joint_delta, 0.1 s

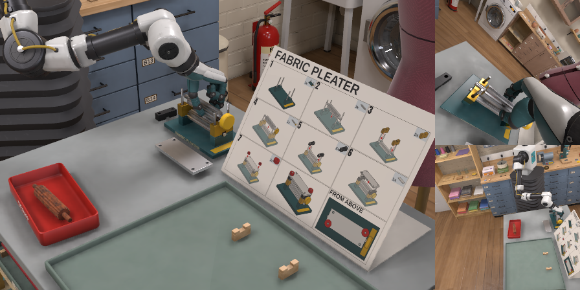R joints 12 36 96 52 -72 -34, 488 -385 81, 6 -9 -99, 82 58 0, 20, tips 16 29 124, 24 64 125, 7 65 125, -10 42 56, -22 41 51. Torso joints 457. Base. Camera 434 -1702 786, 5 85 -52, 100 -6 0

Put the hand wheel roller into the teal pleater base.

R498494491496508491485t503528489i498486495m498485493r500500500l501499501
